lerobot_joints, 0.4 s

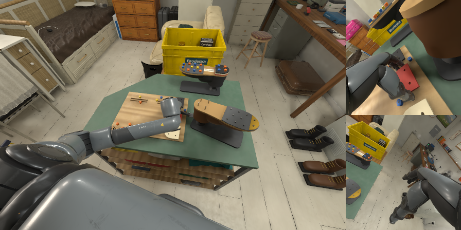R joints 62 91 -13 111 92 -100 38, 505 -335 1282, 0 0 -100, 100 0 0, 96, tips 17 -13 122, 29 106 123, 6 107 125, -18 107 121. L joints 18 41 -47 109 6 -74 69, 551 171 764, 1 1 -100, -98 -21 -1, 76, tips 16 -1 124, 28 -94 125, 6 -94 124, -13 -42 57. Torso joints 618. Base. Head 21 53. Camera 119 27 1365, 57 22 -79, 36 -93 0
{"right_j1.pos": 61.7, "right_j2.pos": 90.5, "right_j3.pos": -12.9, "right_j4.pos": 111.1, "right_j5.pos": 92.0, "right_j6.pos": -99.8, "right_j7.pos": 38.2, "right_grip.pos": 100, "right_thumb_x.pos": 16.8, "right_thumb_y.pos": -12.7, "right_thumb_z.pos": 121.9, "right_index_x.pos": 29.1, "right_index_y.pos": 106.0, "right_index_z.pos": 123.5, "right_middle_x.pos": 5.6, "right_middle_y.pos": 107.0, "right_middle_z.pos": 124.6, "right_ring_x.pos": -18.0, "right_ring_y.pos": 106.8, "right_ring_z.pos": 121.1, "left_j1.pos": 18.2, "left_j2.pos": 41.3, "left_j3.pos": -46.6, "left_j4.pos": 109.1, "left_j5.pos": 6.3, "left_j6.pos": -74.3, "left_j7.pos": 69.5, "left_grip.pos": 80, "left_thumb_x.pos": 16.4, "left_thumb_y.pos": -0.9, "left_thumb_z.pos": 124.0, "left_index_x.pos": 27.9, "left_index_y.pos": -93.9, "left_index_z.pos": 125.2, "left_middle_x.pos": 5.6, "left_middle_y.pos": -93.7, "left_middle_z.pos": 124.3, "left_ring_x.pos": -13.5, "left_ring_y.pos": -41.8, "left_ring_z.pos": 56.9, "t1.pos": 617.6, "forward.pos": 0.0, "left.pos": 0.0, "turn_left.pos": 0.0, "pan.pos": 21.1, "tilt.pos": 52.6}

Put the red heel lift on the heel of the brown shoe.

{"right_j1.pos": 61.6, "right_j2.pos": 90.6, "right_j3.pos": -12.8, "right_j4.pos": 111.1, "right_j5.pos": 92.0, "right_j6.pos": -99.8, "right_j7.pos": 38.2, "right_grip.pos": 100, "right_thumb_x.pos": 16.8, "right_thumb_y.pos": -12.7, "right_thumb_z.pos": 121.9, "right_index_x.pos": 29.1, "right_index_y.pos": 105.9, "right_index_z.pos": 123.5, "right_middle_x.pos": 5.6, "right_middle_y.pos": 107.0, "right_middle_z.pos": 124.6, "right_ring_x.pos": -18.0, "right_ring_y.pos": 106.8, "right_ring_z.pos": 121.1, "left_j1.pos": 18.8, "left_j2.pos": 42.0, "left_j3.pos": -45.0, "left_j4.pos": 112.1, "left_j5.pos": 8.1, "left_j6.pos": -77.3, "left_j7.pos": 68.4, "left_grip.pos": 64, "left_thumb_x.pos": 17.4, "left_thumb_y.pos": -7.9, "left_thumb_z.pos": 124.9, "left_index_x.pos": 27.9, "left_index_y.pos": -91.6, "left_index_z.pos": 125.4, "left_middle_x.pos": 5.6, "left_middle_y.pos": -89.3, "left_middle_z.pos": 124.4, "left_ring_x.pos": -13.4, "left_ring_y.pos": -42.1, "left_ring_z.pos": 56.3, "t1.pos": 617.5, "forward.pos": 0.0, "left.pos": 0.0, "turn_left.pos": 0.0, "pan.pos": 21.1, "tilt.pos": 52.6}
